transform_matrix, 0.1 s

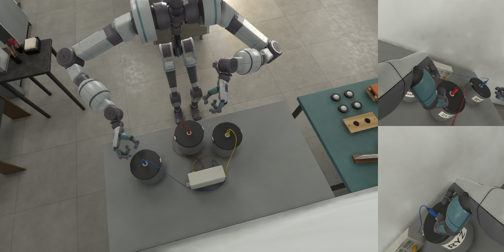R 727 -410 215, 66 66 -36, 70 -71 -2, 18, tips 24 31 133, 25 85 135, 9 55 93. L 606 35 297, 19 -78 -59, -97 -26 3, 18, tips 24 -31 133, 26 -85 135, 9 -54 93. Base. Camera 1167 -157 1305, -43 6 -90, 24 97 -5
right matrix: 0.269 0.705 0.656 0.727 0.235 -0.709 0.665 -0.410 0.934 -0.025 -0.356 0.215; gripper: 0.018; thumb: 0.024 0.031 0.133; index: 0.025 0.085 0.135; middle: 0.009 0.055 0.093
left matrix: 0.173 -0.965 0.195 0.606 -0.563 -0.259 -0.785 0.035 0.808 0.026 -0.588 0.297; gripper: 0.018; thumb: 0.024 -0.031 0.133; index: 0.026 -0.085 0.135; middle: 0.009 -0.054 0.093
base: 0.000 0.000 0.000

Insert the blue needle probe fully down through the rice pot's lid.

right matrix: 0.338 0.680 0.651 0.688 0.286 -0.733 0.617 -0.417 0.897 -0.023 -0.442 0.235; middle: 0.008 0.055 0.093
left matrix: 0.173 -0.965 0.196 0.606 -0.563 -0.260 -0.785 0.035 0.808 0.026 -0.588 0.297; thumb: 0.025 -0.032 0.133; index: 0.026 -0.086 0.135
